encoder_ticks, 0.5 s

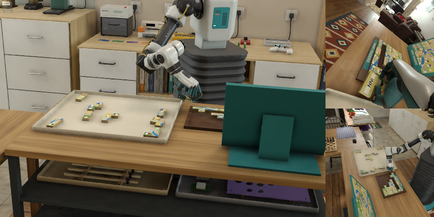R joints 18 38 110 66 -89 -35, 468 -297 55, 0 0 -100, 58 81 0, 13, tips 18 27 107, 18 65 108, 7 45 63, -10 42 56, -22 41 51. Torso joints 282. Base. Camera 2197 -964 708, -89 28 -35, 29 96 3
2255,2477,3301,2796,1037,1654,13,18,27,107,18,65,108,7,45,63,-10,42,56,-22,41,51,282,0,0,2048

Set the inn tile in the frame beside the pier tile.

2251,2480,3310,2797,1038,1660,0,18,36,103,20,54,103,7,45,63,-10,42,57,-21,41,52,282,59,-25,2145
